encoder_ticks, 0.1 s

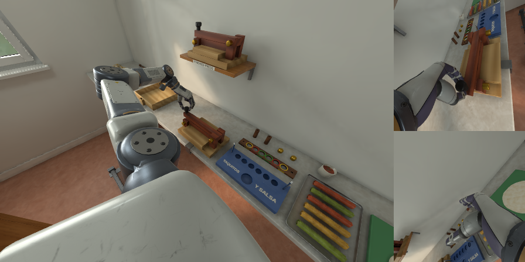R joints 19 30 5 130 -119 68 -88, 521 -162 368, 26 96 -10, 92 -27 -27, 96, tips 15 -12 123, 21 106 124, 4 106 125, -13 107 122, -28 104 102. L joints 77 101 -97 63 141 -70 -89, 328 690 149, 0 -4 -100, -80 60 -2, 25, tips 15 -28 124, 24 -68 125, 6 -68 125, -10 -43 56, -22 -42 51. Torso joints 780. Base. Head 63 46. Camera 86 72 632, 31 62 -72, 89 -45 0
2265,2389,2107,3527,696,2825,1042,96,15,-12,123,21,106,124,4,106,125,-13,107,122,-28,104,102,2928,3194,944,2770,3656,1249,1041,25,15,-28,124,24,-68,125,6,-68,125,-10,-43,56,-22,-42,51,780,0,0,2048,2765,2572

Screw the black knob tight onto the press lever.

2263,2390,2109,3528,697,2825,1042,96,15,-12,123,21,106,124,4,106,125,-13,107,122,-28,104,102,2929,3114,949,2646,3647,1087,867,10,16,-47,118,22,-57,122,6,-59,122,-10,-43,56,-21,-42,51,780,0,0,2048,2763,2572
